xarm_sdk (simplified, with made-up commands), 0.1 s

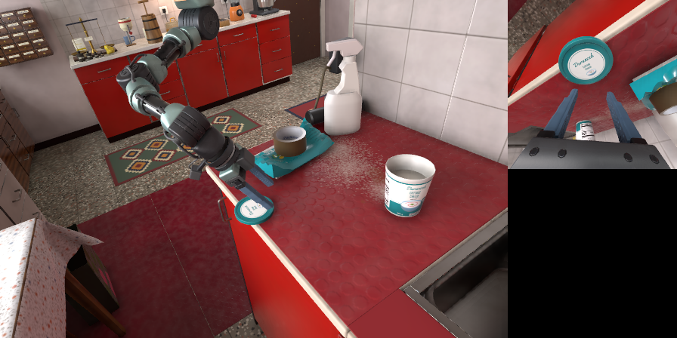R 471 275 49, -27 46 -85, -96 -16 22, 55. Camera 978 443 492, -77 -29 -57, -26 96 -14
arm.set_servo_cartesian([471.5, 275.4, 49.0, 165.8, 28.9, -87.3])
arm.set_gripper_position(584)

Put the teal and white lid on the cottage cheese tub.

arm.set_servo_cartesian([474.0, 264.6, 53.3, 157.6, 31.3, -96.4])
arm.set_gripper_position(542)
